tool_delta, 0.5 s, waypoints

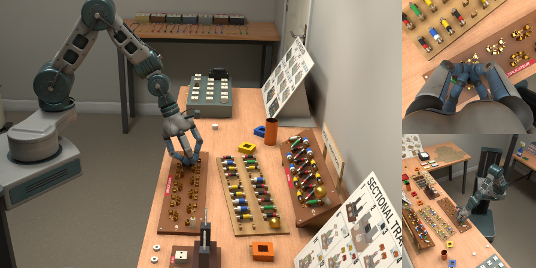R -24 745 1351, 39 89 -24, -91 33 -26, 6, tips 0 -12 157, 11 0 157, 0 14 157, -12 0 157. Base. Camera 794, 1 44 90, 100 -1 0

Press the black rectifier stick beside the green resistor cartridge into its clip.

R529462477503493486508t500492500i508500500m500505500r494500500 B500500500
